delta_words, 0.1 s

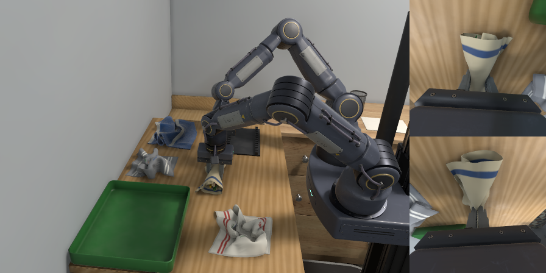R 59 645 1119, -6 91 -42, 99 0 -13, 3. L 50 683 1054, 3 98 21, -99 0 14, 28. Base. Camera 706, 1 46 89, 100 -2 0

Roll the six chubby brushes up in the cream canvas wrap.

R up 7 close 3 L up 7 tipaway 0 close 3 B500500500
